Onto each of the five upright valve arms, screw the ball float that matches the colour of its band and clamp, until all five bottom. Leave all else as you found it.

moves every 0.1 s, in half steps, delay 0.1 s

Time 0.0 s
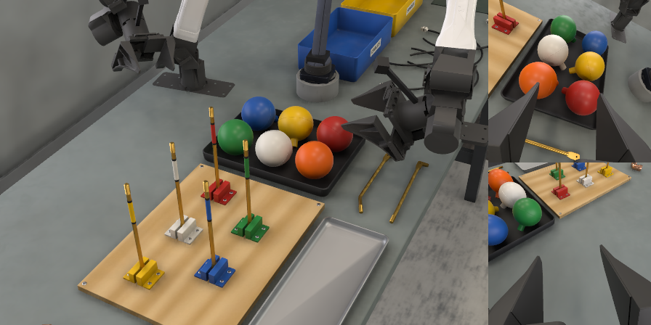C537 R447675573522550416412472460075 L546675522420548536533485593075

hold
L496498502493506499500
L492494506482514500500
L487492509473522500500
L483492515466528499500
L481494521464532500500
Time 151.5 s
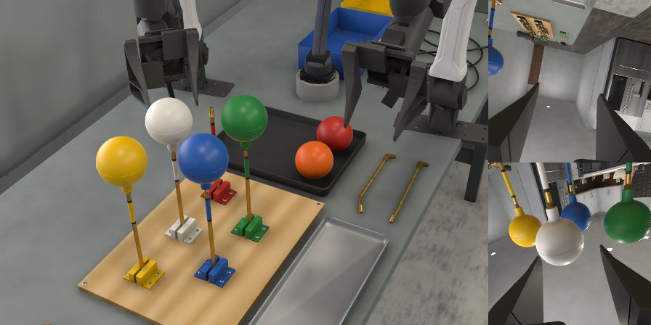C537 R471640493530493405595504530075 L544643458451539422586505449075

R591496570513466525500
R602508569514462524500
R607518561514462524500
R609528552513462522500
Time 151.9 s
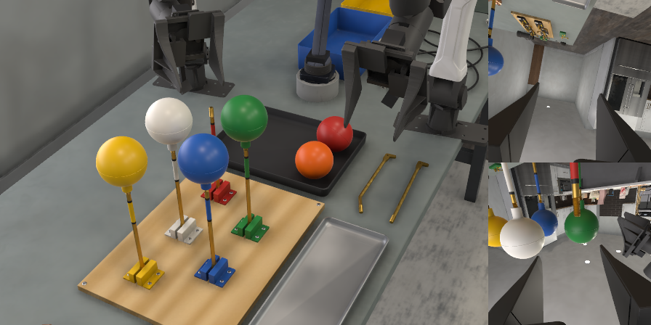C537 R484640505546505411588513546075 L544643458451539422586505449075

R614540548513462522500
R614550548513462522500
R614562548515462521500
R610574550516462523500
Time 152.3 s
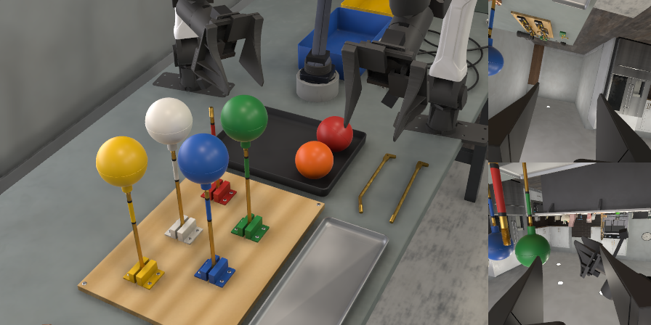C537 R503647513563520425573518566075 L544643458451539422586505449075

R608578555516462523500
R604574560514462524500
R601570568513462525500
R598568574511462526500
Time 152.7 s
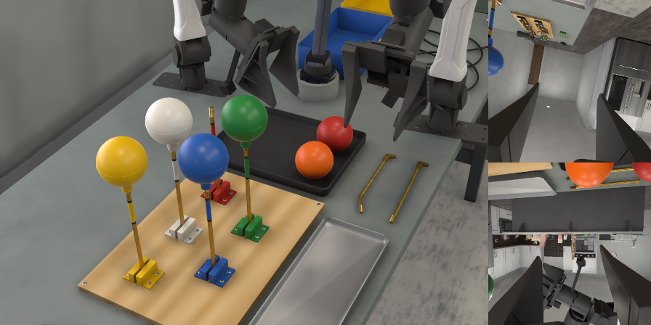C537 R522660522574535443554519582075 L544643458451539422586505449075

R591568579509460527500
R583570579508462525500
R568580569507468523500
R555586555507474519500
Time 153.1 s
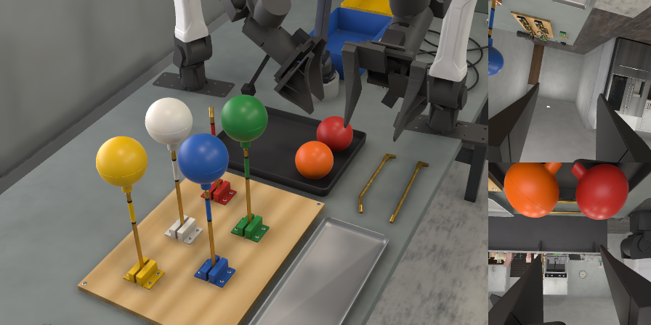C537 R538672535579549463532519593075 L544643458451539422586505449075

R539580537505482515500
R525568523503488510500
R513548512
hold
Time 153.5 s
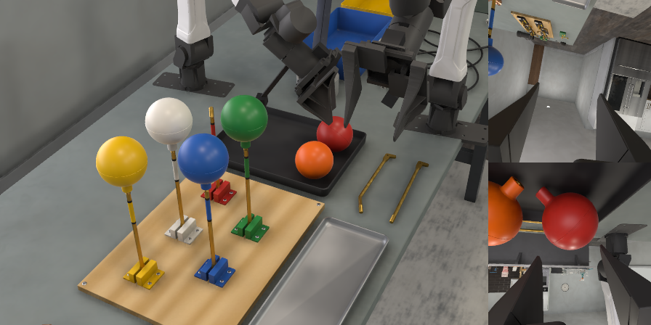C537 R546683542579555474519518597075 L544643458451539422586505449075

hold
hold
R510528502502500504500
R516542501
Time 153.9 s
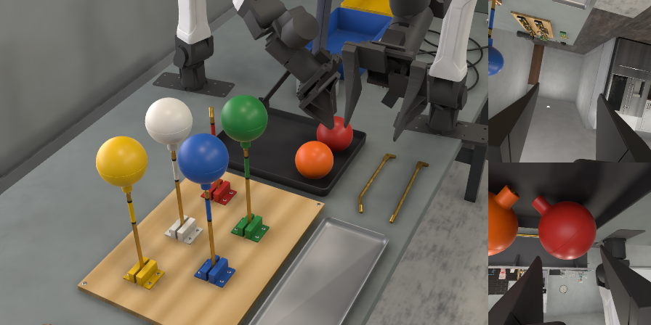C537 R546685542579556475518518597075 L544643458451539422586505449075

R514550497
R506548495
R499544494
R496546496
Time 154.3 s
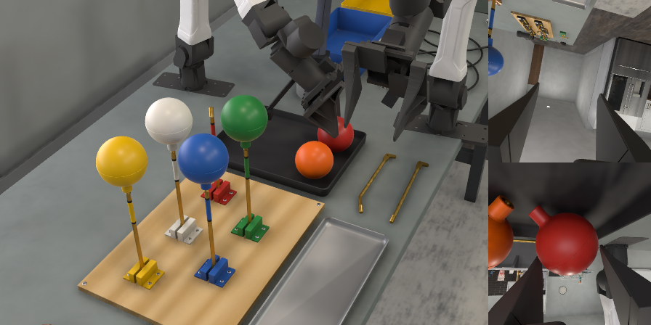C537 R549690541579556475518519597075 L544643458451539422586505449075

R494542496
R494534496
R492526497
R495518498501500502500
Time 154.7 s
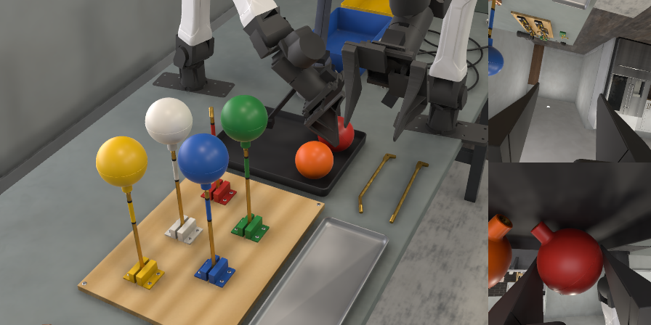C537 R549695540579557475518518597075 L544643458451539422586505449075

hold
R496514500501500502492
R494514501
R494514501501500502492
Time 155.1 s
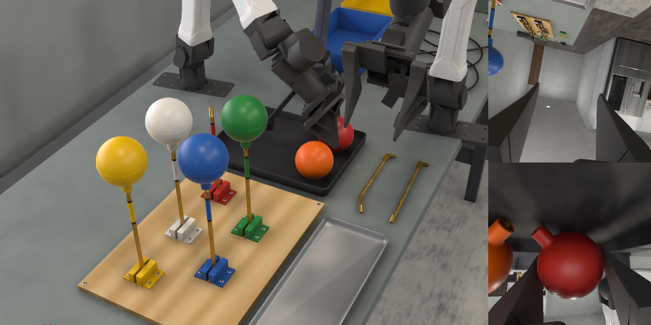C537 R549696540579556475518518597074 L544643458451539422586505449075

hold
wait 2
R487472497497500499500
R479432493495502494500
R459396489496506488500
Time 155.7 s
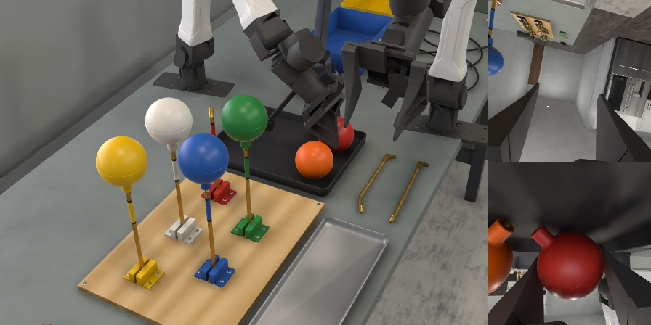C537 R548696539579556474518519597074 L544643458451539422586505449075

R444376483497510481500
R433384473500516473500
R423404467503520470500
R419418464505522466500
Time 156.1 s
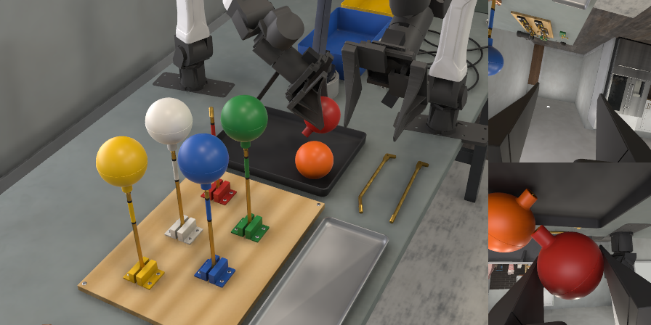C537 R539681538581551470525517595074 L544643458451539422586505449075

R419426467508522467500
R423428467508520467500
R427426465505520466500
R427416463503522465500
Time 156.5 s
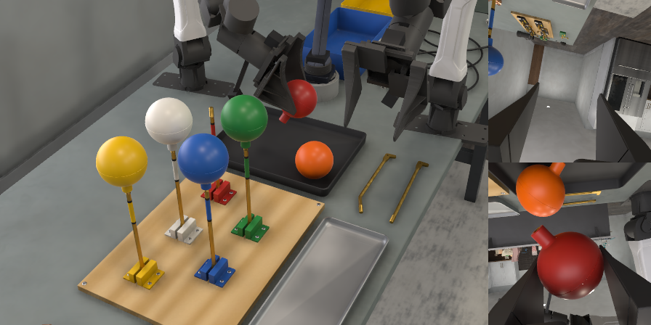C537 R525667531584536460540508591074 L544643458451539422586505449075

R424406460501522466500
R422406461501522466500
R421408459501522466500
R425412457503522465500
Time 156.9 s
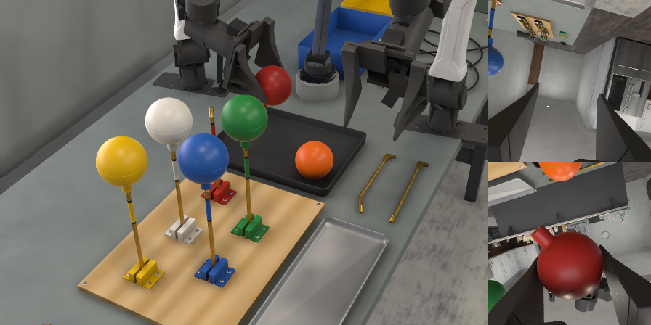C537 R512655525584522450552495585074 L544643458451539422586505449075

R425416457503522467500
R427416456503522467500
R424420455503522467500
R422426452505524466500
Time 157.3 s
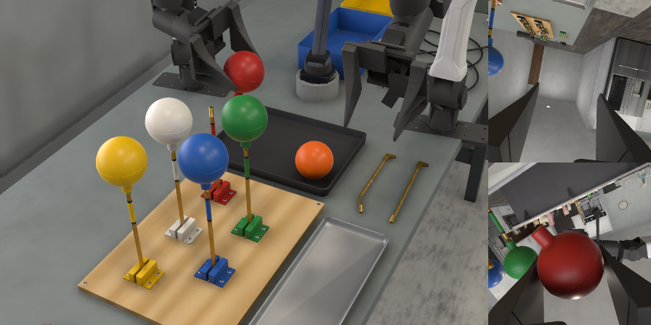C537 R499643518579508439561481577074 L544643458451539422586505449075

R423438449506524468500
R448470450506518472500
R477504454506512477500
R495518460
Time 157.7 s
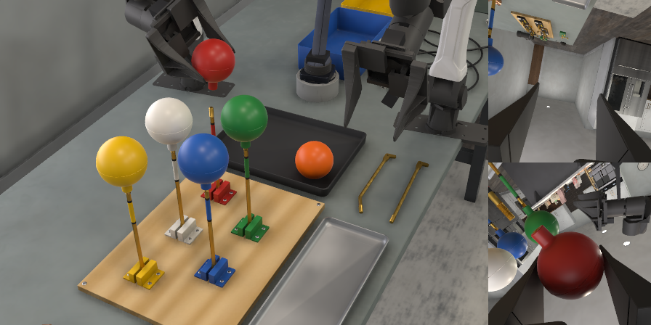C537 R487635510570497429566465567074 L544643458451539422586505449075

R501522470501506493500
hold
R505516493503500496500
hold
